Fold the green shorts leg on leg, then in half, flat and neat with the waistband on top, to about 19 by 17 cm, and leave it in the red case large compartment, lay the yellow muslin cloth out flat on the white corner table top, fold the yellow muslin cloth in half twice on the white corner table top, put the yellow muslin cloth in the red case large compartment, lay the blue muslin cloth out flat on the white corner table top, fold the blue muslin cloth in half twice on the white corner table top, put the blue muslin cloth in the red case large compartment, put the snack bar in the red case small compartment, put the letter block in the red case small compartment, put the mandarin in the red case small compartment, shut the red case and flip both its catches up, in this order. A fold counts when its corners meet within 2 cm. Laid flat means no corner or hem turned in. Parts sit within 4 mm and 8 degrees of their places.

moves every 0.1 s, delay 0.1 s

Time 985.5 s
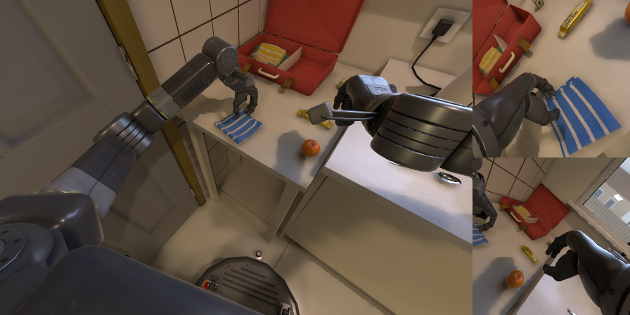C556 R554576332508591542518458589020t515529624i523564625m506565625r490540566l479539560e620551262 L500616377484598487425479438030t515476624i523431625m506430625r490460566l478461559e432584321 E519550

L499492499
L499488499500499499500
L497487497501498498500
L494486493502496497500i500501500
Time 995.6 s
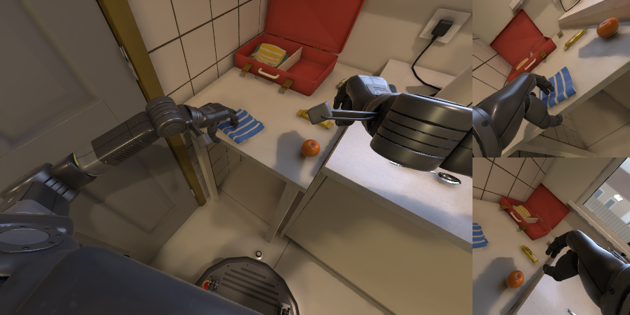C556 R554576332508591542518458589020t515529624i523564625m506565625r490540566l479539560e620551262 L487617355520596521433529431056t515489624i523418625m506417625r490460566l478461559e393594292 E519550

L501508499501500499500
L500506499
L500504499
L500502499
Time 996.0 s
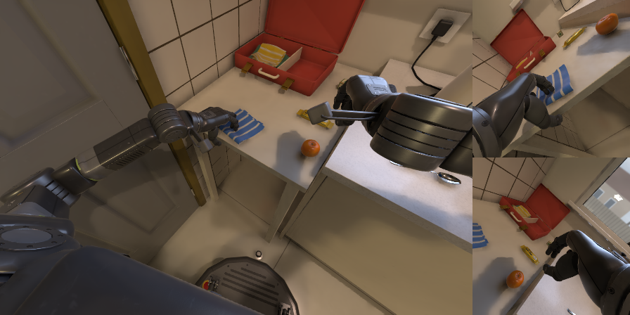C556 R554576332508591542518458589020t515529624i523564625m506565625r490540566l479539560e620551262 L487619355521595522434530432056t515489624i523418625m506417625r490460566l478461559e393595291 E519550

hold
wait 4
L500500499
L500501499
hold
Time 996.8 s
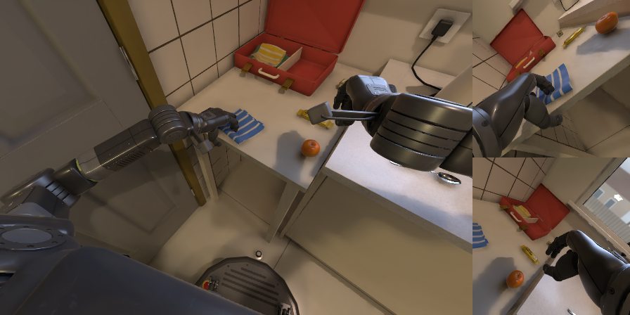C556 R554576332508591542518458589020t515529624i523564625m506565625r490540566l479539560e620551262 L487620355521595522434530432057t515489624i523418625m506417625r490460566l478461559e393596290 E519550

L500501499
Lm501501500
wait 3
L501501499m500502500
hold
L500500498
L498500497m500502501
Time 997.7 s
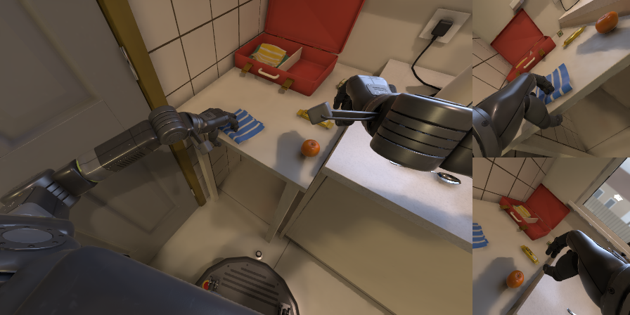C556 R554576332508591542518458589020t515529624i523564625m506565625r490540566l479539560e620551262 L487620355521595522434531432057t515489624i523418625m506417625r490460566l478461559e393596290 E519550

L497501496
L497501495
L496501494m500504500
L496500493m500505500
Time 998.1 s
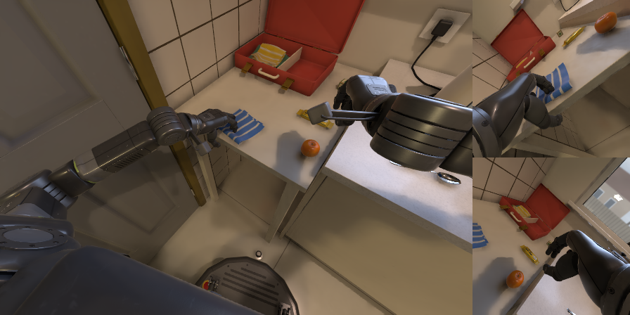C556 R554576332508591542518458589020t515529624i523564625m506565625r490540566l479539560e620551262 L486620354521595522434531432058t515489624i523418625m506415626r490460566l478461559e392595289 E519550

L495500493
L495501493m500506499
L495501493
L495501493
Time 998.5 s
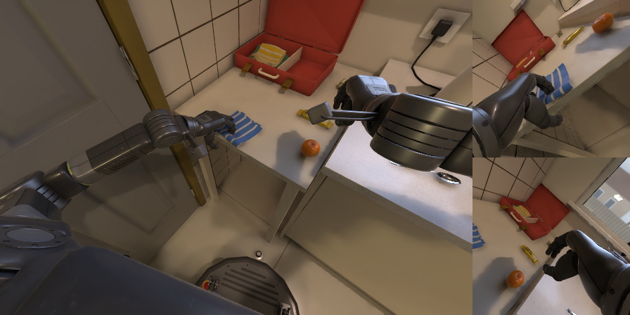C556 R554576332508591542518458589020t515529624i523564625m506565625r490540566l479539560e620551262 L484620352521595522434531432057t515489624i523418625m506417625r490460566l478461559e389594287 E519550

L495500493
L495500494
L496501494
L496501494
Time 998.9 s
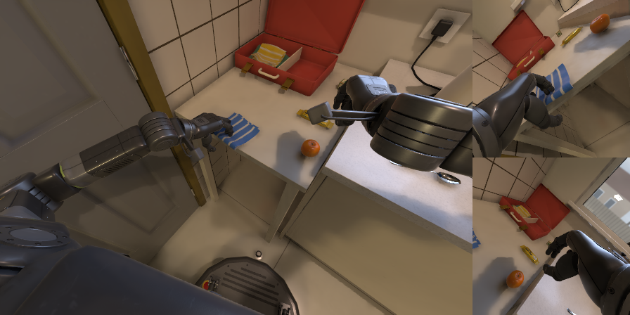C556 R554576332508591542518458589020t515529624i523564625m506565625r490540566l479539560e620551262 L482620350521595522434531432056t515489624i523418625m507418625r490460566l478461559e387592285 E519550

L496500494
L496500494
L497501495
Lm500502500
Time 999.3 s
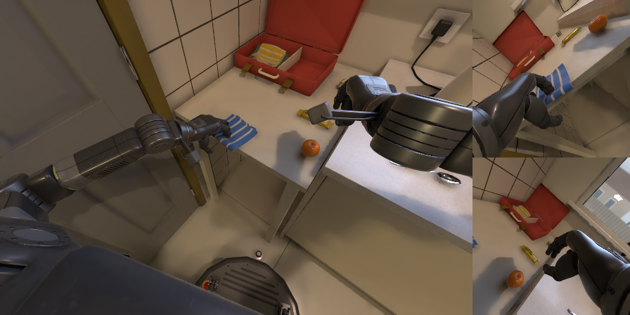C556 R554576332508591542518458589020t515529624i523564625m506565625r490540566l479539560e620551262 L481620348521595522434531432056t515489624i523418625m506418625r490460566l478461559e385590284 E519550

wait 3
Lm499502500
hold
L499500499t500499500m500503500
L499500499500500500500
L499501499500501499500t500498500i500501500m500502500
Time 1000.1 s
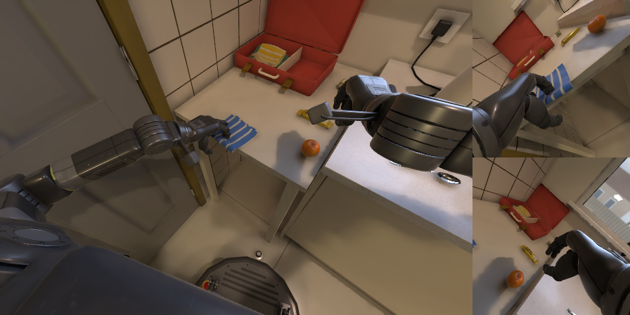C556 R554576332508591542518458589020t515529624i523564625m506565625r490540566l479539560e620551262 L480620348521595522434531432056t515489624i523418625m506418625r490460566l478461559e385590284 E519550

Lt500493500i500503500m500503500r500500499l501500499
L500501500501500498500t500495500i500505500m500505500r499500500l501500500
L501501500503500497500i500502500m500503500r500500499
L502501500504500496500i500501500m500502500r500500501l500500501
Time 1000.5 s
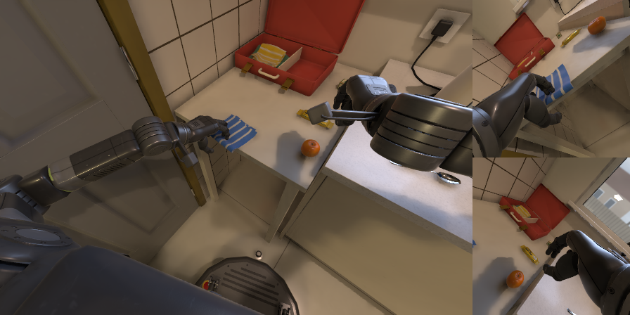C556 R554576332508591542518458589020t515529624i523564625m506565625r490540566l479539560e620551262 L480620348524594524434534433048t515484624i523421625m506419625r490460566l479461559e384590282 E519550

L502501500504500496500t500497500i500504500m500505500
L502501500504500496500t500496500m500505500
L502501501504500496500i500504500m500505500
L502501500505500495500t500496500i500504500m500505500
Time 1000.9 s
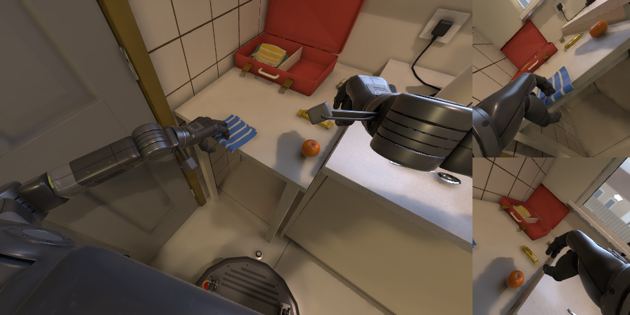C556 R554576332508591542518458589020t515529624i523564625m506565625r490540566l479539560e620551262 L481621349529591530436542435041t515480624i523425625m506423625r490460567l479461560e384592279 E519550

L501501500505500495500i500504500m500505500
L501501500505500494500t500497500i500504500m500505500
L501501500506500494500t500497500i500504500m500505500
L501501500506499494500t500497500i500504500m500506500
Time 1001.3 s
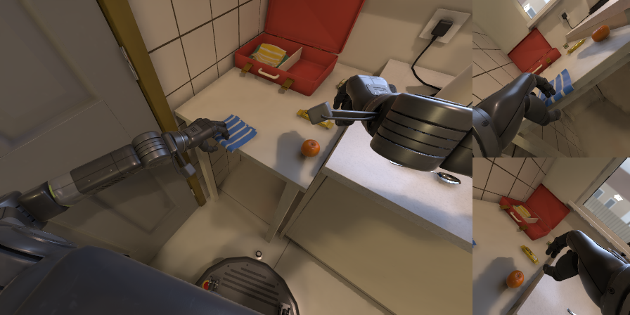C556 R554576332508591542518458589020t515529624i523564625m506565625r490540566l479539560e620551262 L482621349537586537440552439033t515477624i523430625m506427626r490460567l479461560e384595275 E519550

L501500500506499494500t500496500i500504500m500506499
L501500500505500495500t500496500i500504500m500506499
L501500500505500496500t500496500i500504500m500506499
L501499500504500496500t500496500i500505500m500505500
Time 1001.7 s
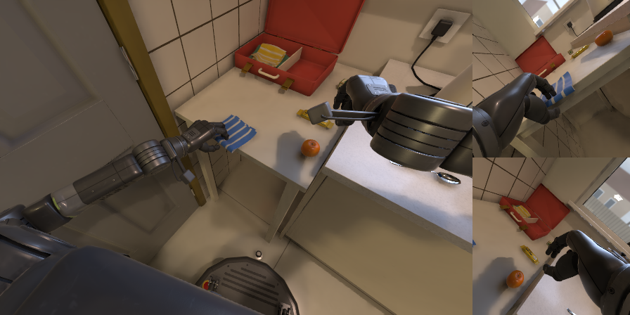C556 R554576332508591542518458589020t515529624i523564625m506565625r490540566l479539560e620551262 L482621350542580543444560443024t515472624i523434625m506433625r490460567l479461560e385599270 E519550

L501499500503500497500t500496500i500505500m500505500
L502498500t499496500i500505500m500505500
L502497501500500501500t499496500i500506500m500506500
L502496501498500502500t500496500i500506499m500506499
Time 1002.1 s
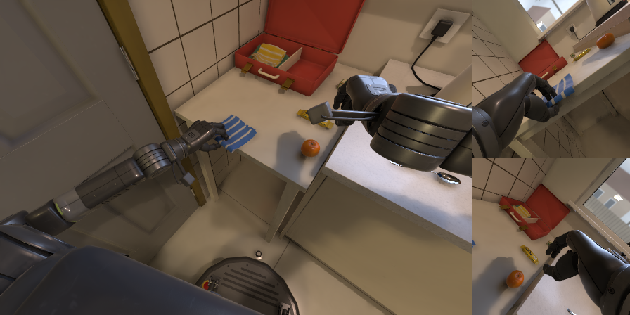C556 R554576332508591542518458589020t515529624i523564625m506565625r490540566l479539560e620551262 L483620350544578545446563445014t515467624i524439626m506438626r490460567l479461560e386601269 E519550

L502496501496500503500t500498500i500502499m500503499
L502497501497500503500t501495499i499504499m500504499r500500499l500500499
Lt501490497i499506499m500506498r500500497l500500497
Lt501487495i499507498m499507497l501500497
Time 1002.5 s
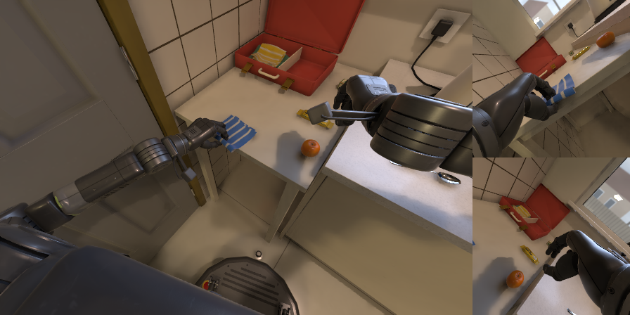C556 R554576332508591542518458589020t515529624i523564625m506565625r490540566l479539560e620551262 L483619351541581542444559443005t515462624i523443625m507442625r490460565l478461559e385599272 E519550

Lt501488496i499507498m499507497r500500497l501499497
L500500499r500500497l501499497
Lr500500497
Lr500500497l500500498
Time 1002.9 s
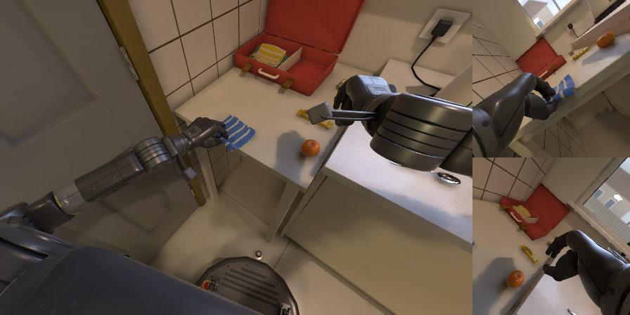C556 R554576332508591542518458589020t515529624i523564625m506565625r490540566l479539560e620551262 L483619351542580542444559443002t515460623i524443626m506443625r490460561l479460555e385599272 E519550

Lt501490496i499508497r500500497l500500498
L500500499t501488496i498509497m500507497l500500498
L500499499t501487495r500499498l500499498
L500498499r500499498
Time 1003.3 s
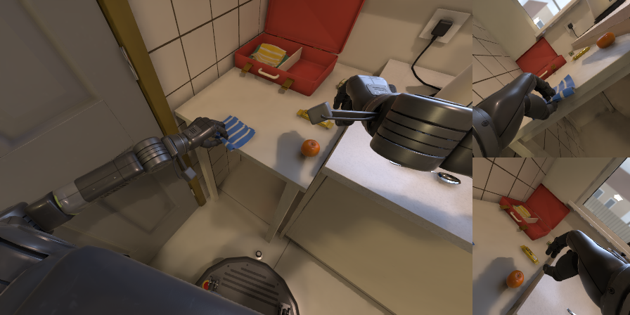C556 R554576332508591542518458589020t515529624i523564625m506565625r490540566l479539560e620551262 L483618350542580542444559443001t515460623i523443626m506444624r490460558l479460552e385599272 E519550

L500498500l500499499
L500498500r500499499l500499499
L501498499
L501498499r499499499
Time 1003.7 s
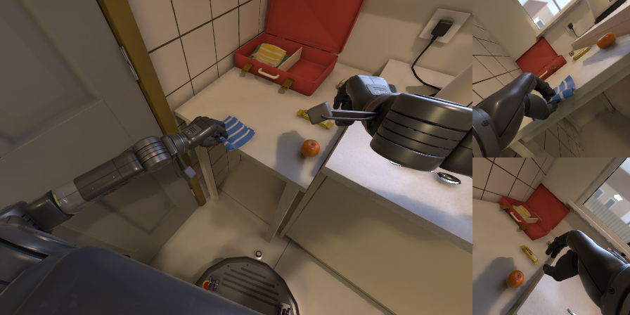C556 R554576332508591542518458589020t515529624i523564625m506565625r490540566l479539560e620551262 L483618350541581542444559442000t515459623i523444625m506444624r490459557l478458551e385598272 E519550

Lr499499499
Li499509497r500499499
hold
Lr500499500
hold
Lm499507497
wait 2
L501495500
L502491501499500501500
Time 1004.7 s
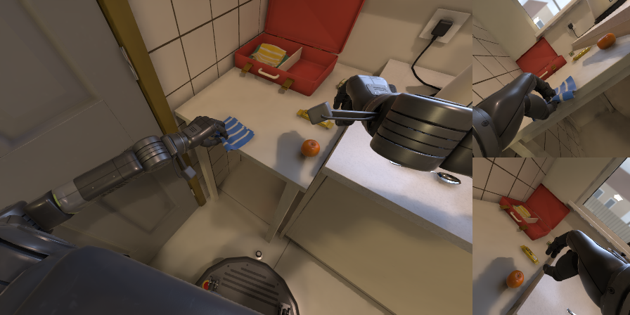C556 R554576332508591542518458589020t515529624i523564625m506565625r490540566l479539560e620551262 L483618350541581542444559442000t515459623i524444625m505445624r490457556l478458551e385598273 E519550

L503485503
L504482505499500501500
L505479506498499502500
L507478507
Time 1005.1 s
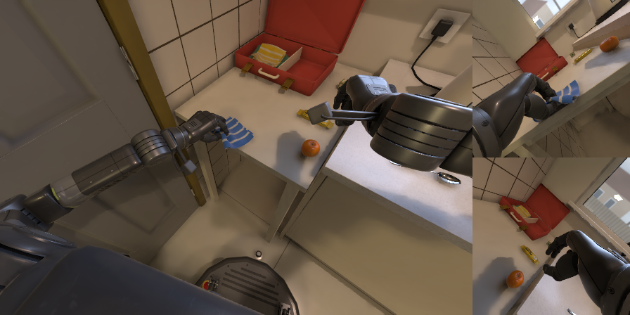C556 R554576332508591542518458589020t515529624i523564625m506565625r490540566l479539560e620551262 L484612352540582541443557441000t515459623i524445625m505446624r490457556l478458551e385595278 E519550

L508478509499499502500
L508479511499499501500
L507481512498498501500
L507481513498498501500
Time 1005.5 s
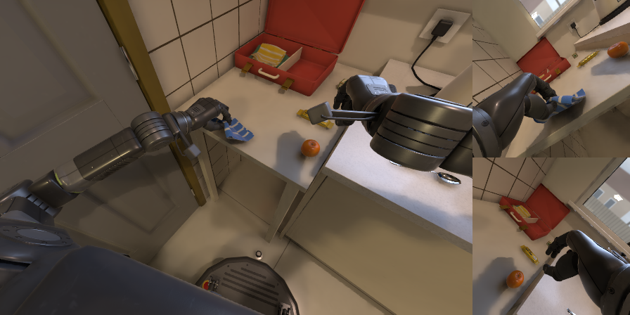C556 R554576332508591542518458589020t515529624i523564625m506565625r490540566l479539560e620551262 L487603357537584540443554439000t515459622i524445625m505446624r490457556l478458551e389594286 E519550

L508480513499498502500
L507480513499497502500
L506481512498496501500
L505481513498495501500
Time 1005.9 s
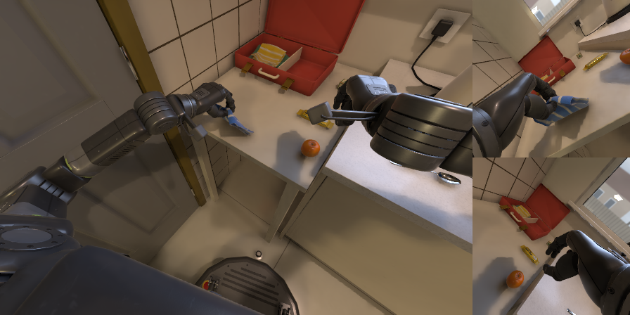C556 R554576332508591542518458589020t515529624i523564625m506565625r490540566l479539560e620551262 L490597362534586539444552436000t515459622i524445625m505446624r490457556l478458551e395594293 E519550

L503481514499494502500
L502480515499494502500
L502481516499494501500
L502482516499494501500
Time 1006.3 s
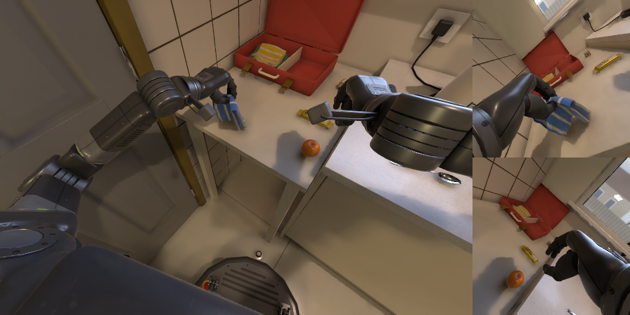C556 R554576332508591542518458589020t515529624i523564625m506565625r490540566l479539560e620551262 L490589368530587539448549430000t515459622i524445625m505446624r490457556l478458551e401593301 E519550

L501483516499494502500
L500484516498494502500
L500485516499494501500
L500485516499493500500
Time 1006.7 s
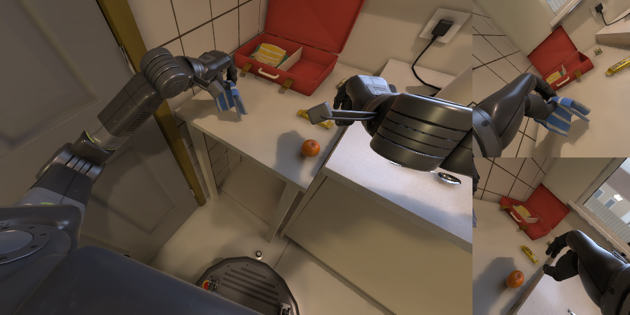C556 R554576332508591542518458589020t515529624i523564625m506565625r490540566l479539560e620551262 L490583375525589539453546425000t515459622i524445625m505446624r490457556l478458551e407591307 E519550

L499486517499492500500
L498486517499492501500
L497487517500492501500
L496487518500492501500
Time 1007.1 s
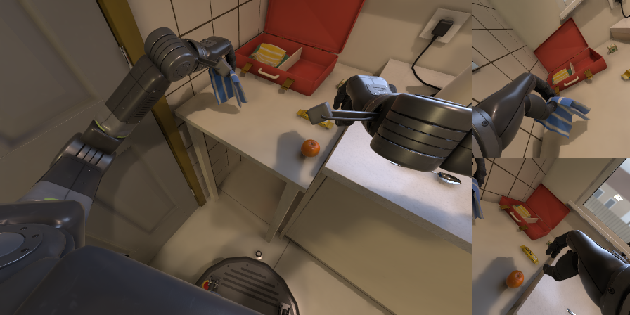C556 R554576332508591542518458589020t515529624i523564625m506565625r490540566l479539560e620551262 L490578382520589540461545420000t515459622i524445625m505446624r490457556l478458551e413588312 E519550

L495488519499492500500
L495488519499492500500
L494488519499492501500
L494489519499493501500
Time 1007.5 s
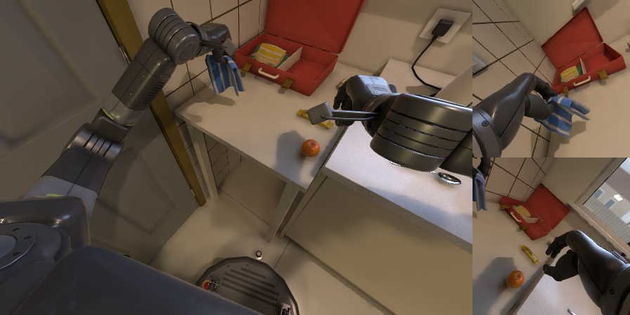C556 R554576332508591542518458589020t515529624i523564625m506565625r490540566l479539560e620551262 L487574390515590541470543415000t515459622i524445625m505446624r490457556l478458551e418585316 E519550

L493490519500493501500
L493492517500493500500
L494493514500494500500
L495494510500496500500
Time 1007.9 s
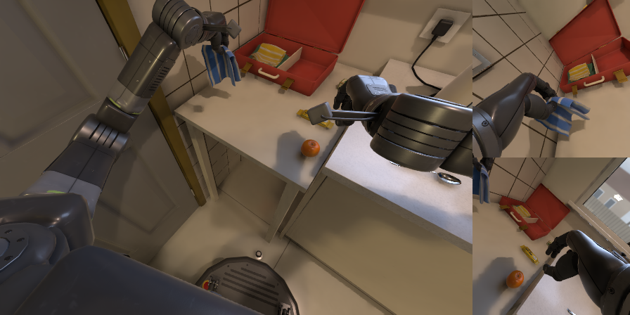C556 R554576332508591542518458589020t515529624i523564625m506565625r490540566l479539560e620551262 L484571398510591541478542412000t515459622i524445625m505446624r490457556l478458551e421582319 E519550

hold
hold
hold
hold
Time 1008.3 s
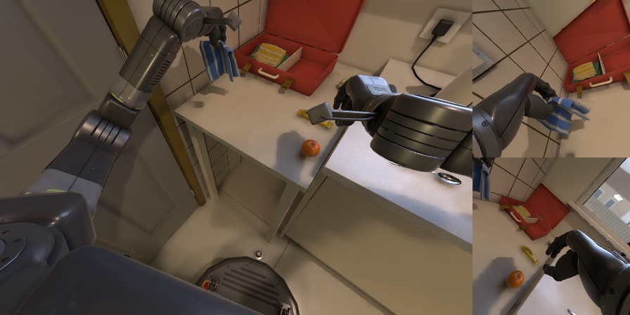C556 R554576332508591542518458589020t515529624i523564625m506565625r490540566l479539560e620551262 L483570400509591541480542411000t515459622i524445625m505446624r490457556l478458551e422581319 E519550

hold
hold
hold
hold
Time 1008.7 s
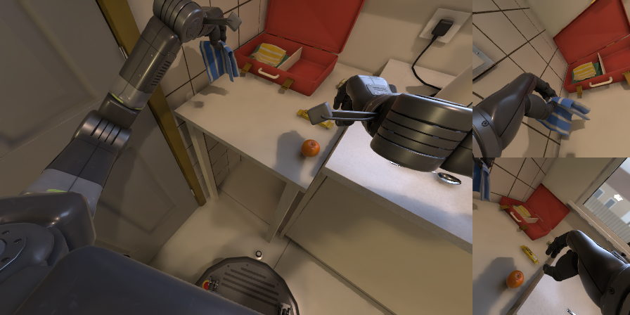C556 R554576332508591542518458589020t515529624i523564625m506565625r490540566l479539560e620551262 L483570400509591541480542412000t515459622i524445625m505446624r490457556l478458551e422581319 E519550

hold
B500502495
L500498500 B500505485
Le499496501 B499508472
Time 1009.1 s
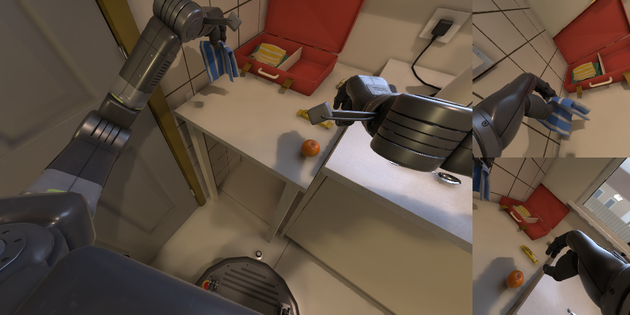C556 R556576331509591542520458588020t515529624i523564625m506565625r490540566l479539560e620551260 L486570401510591541479542412000t515459622i524445625m505446624r490457556l478458551e423581321 E519550

B499512461
L499499498 B500515451
B500518442
B499520434
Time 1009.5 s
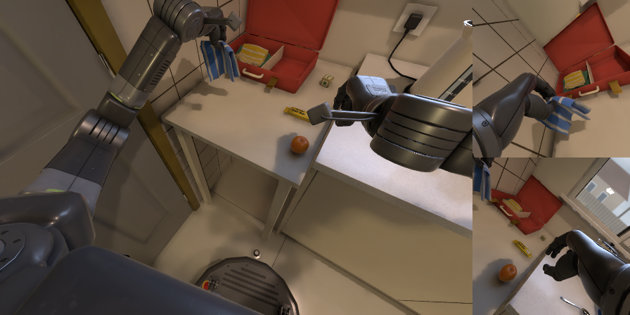C556 R558576329511591541524458587020t515529624i523564625m506565625r490540566l479539560e619551255 L492570402512591541474542413000t515459622i524445625m505446624r490457556l478458551e425581325 E519550

B499522428
B500524424
B500524422
B500524421
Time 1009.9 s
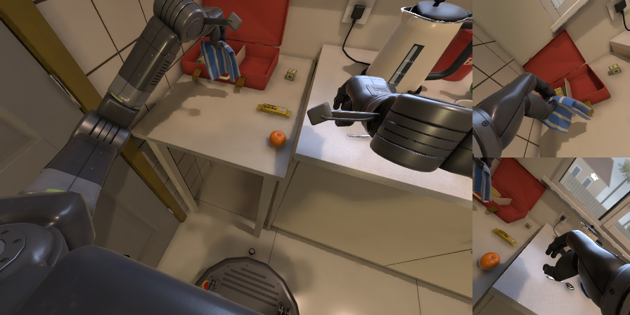C555 R561574328512591541527458586020t515529624i523564625m506565625r490540566l479539560e620549252 L498568404513591540471542414000t515459622i524445625m505446624r490457556l478458551e428579330 E519550

B500524423
B500523426
B500521431
B500519438
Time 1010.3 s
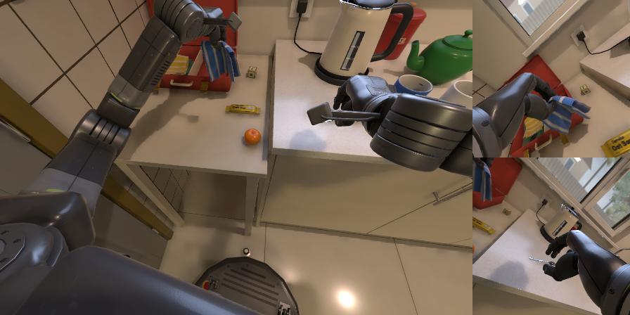C554 R559574331510591541523458588020t515529624i523564625m506565625r490540566l479539560e620549254 L492568403512591541475542413000t515459622i524445625m505446624r490457556l478458551e427578328 E519550

B499516447
B499513457
B499510468
B500507479
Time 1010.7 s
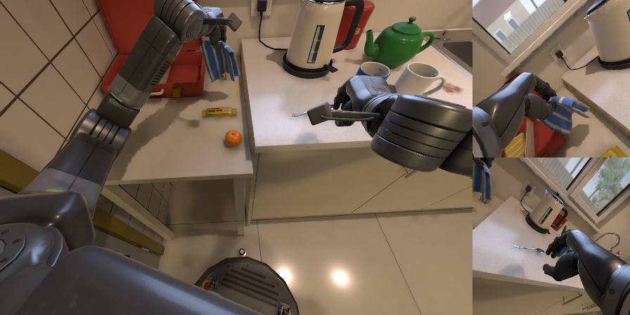C555 R557574331509591542520458588020t515529624i523564625m506565625r490540566l479539560e622549259 L487568401510591541479542412000t515459622i524445625m505446624r490457556l478458551e425579322 E519550

B500503491
hold
hold
hold
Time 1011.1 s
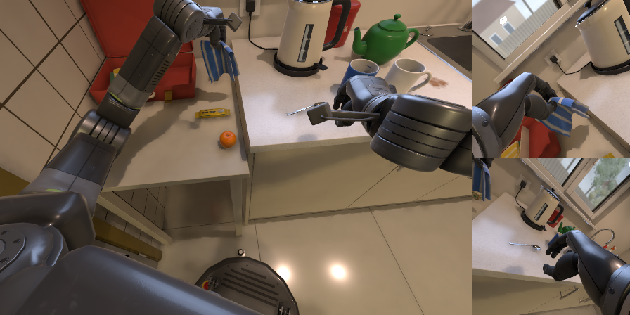C555 R556574332508591542517458589020t515529624i523564625m506565625r490540566l479539560e622549263 L484568400509591541481542411000t515459622i524445625m505446624r490457556l478458551e423579319 E519550

hold
hold
hold
hold
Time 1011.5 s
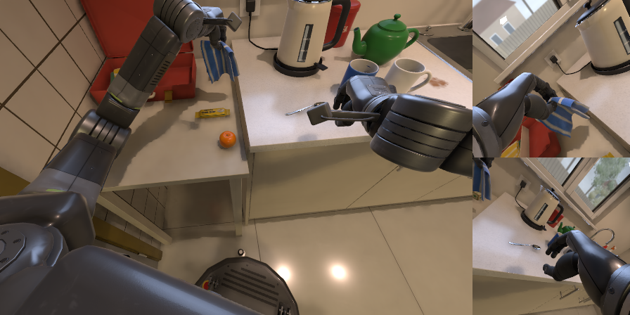C555 R555574332508591542517458589020t515529624i523564625m506565625r490540566l479539560e622549263 L484568400509591541481542411000t515459622i524445625m505446624r490457556l478458551e422579319 E519550

hold
hold
hold
hold
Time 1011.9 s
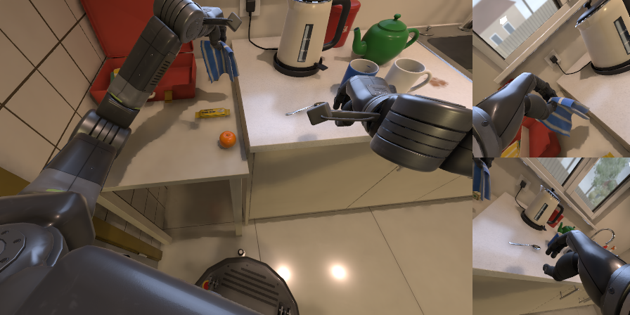C555 R555574332508591542517458589020t515529624i523564625m506565625r490540566l479539560e622549263 L484568400509591541481542411000t515459622i524445625m505446624r490457556l478458551e422579319 E519550

E511491
E535468
E564441
E583423
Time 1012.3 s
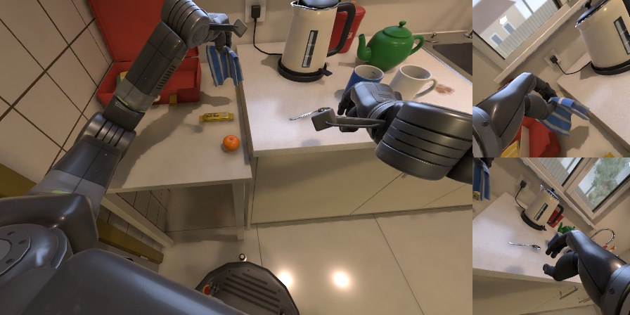C554 R558575331509591542519458588020t515529624i523564625m506565625r490540566l479539560e622550260 L487569400510591541479542412000t515459622i524445625m505446624r490457556l478458551e424579320 E523546

E582425
E559446
hold
hold
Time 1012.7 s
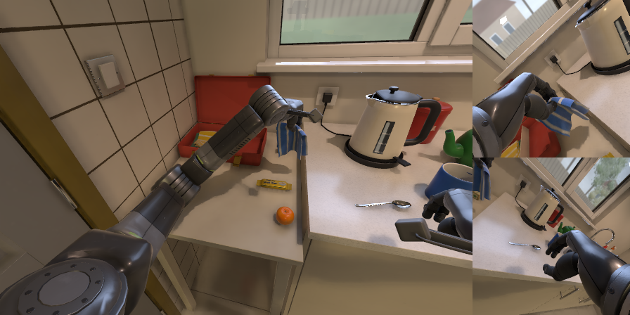C536 R586581303522591536548458577020t515529624i523564625m506565625r490540566l479539560e624556215 L542575392523591536451542424000t515459622i524445625m505446624r490457556l478458551e457586337 E541530

hold
hold
hold
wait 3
Le507507497
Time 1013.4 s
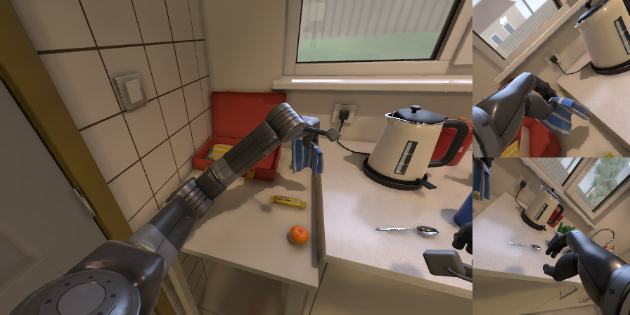C532 R591583297524591535553458573020t515529624i523564625m506565625r490540566l479539560e622558206 L554577388525591534446542427000t515459622i524445625m505446624r490457556l478458551e465587340 E543528

Le515515492
Le520520488
L500498499e522519487
Le523518486
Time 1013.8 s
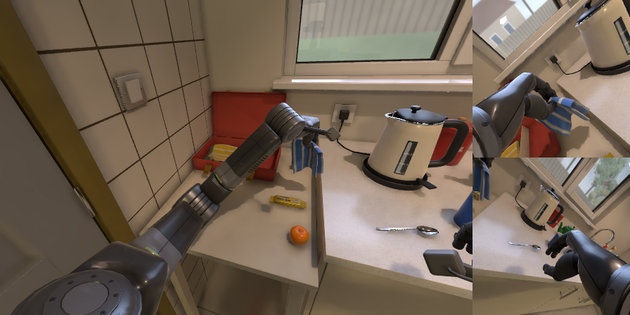C532 R591582297524591535553458573020t515529624i523564625m506565625r490540566l479539560e622558206 L554576388526591534446542427000t515459622i524445625m505446624r490457556l478458551e472594336 E543528

Le518513490
hold
L499499499
hold
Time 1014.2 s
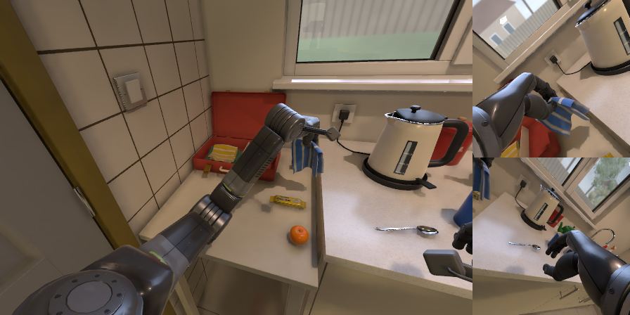C532 R591583297524591535553458573020t515529624i523564625m506565625r490540566l479539560e622558206 L554577388525591534446542427000t515459622i524445625m505446624r490457556l478458551e476597333 E543528

hold
hold
L496498502
L491498507500499500500
L486498512501498500500
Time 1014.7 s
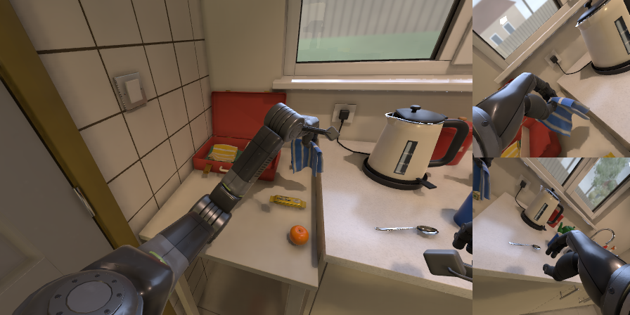C532 R591582296524591535553458573020t515529624i523564625m506565625r490540566l479539560e622558206 L553576389525591534446542427000t515459622i524445625m505446624r490457556l478458551e475597334 E543528

L483497515501497499500
L480497517
L479497518500497499500
L478497519501497500500
